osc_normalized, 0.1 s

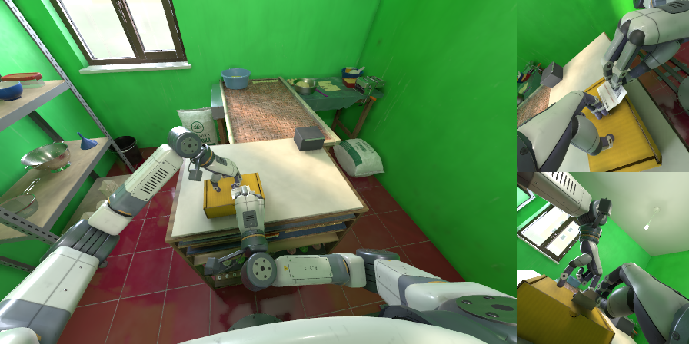R 457 -9 129, 87 1 -50, 50 2 87, 0, tips 15 40 123, 24 51 125, 6 52 124, -10 41 58, -22 41 52. L 525 44 97, 0 13 -99, -15 98 12, 37, tips 15 -21 124, 24 -73 125, 6 -73 125, -10 -40 66, -22 -39 60. Base. Head -9 46. Camera 129 -12 573, 69 -10 -72, -15 -99 0

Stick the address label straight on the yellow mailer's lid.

[0.000, 0.000, 0.000, 0.000, 0.000, 0.000, 1.00, 0.000, 0.000, 0.000, 0.000, 0.000, 0.000, 0.000, 0.000, 0.000, 0.000, 0.000, 0.000, 0.000, 0.000, 0.000, 0.000, 0.000, 0.000, 0.000, 0.000, 0.000, 0.18, 0.000, 0.000, 0.000, 0.000, 0.000, 0.000, 0.000, 0.000, 0.000, 0.000, 0.000, 0.000, 0.000, 0.000, 0.000, 0.000, 0.000, 0.000, 0.000, 0.000]
